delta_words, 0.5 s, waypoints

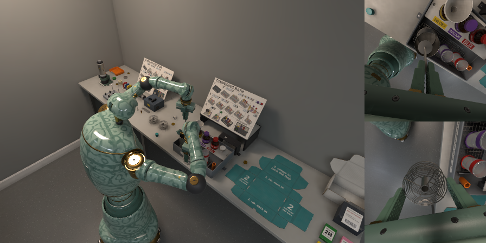R 48 976 829, 0 100 0, 49 0 87, 76. L 24 899 1076, -1 100 0, 92 1 -40, 5. Base. Camera 2008, 0 65 76, 100 0 0

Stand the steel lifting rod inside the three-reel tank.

R right 0 close 6 L right 3 down 98 near 3 tipaway 0 open 1 B500500500
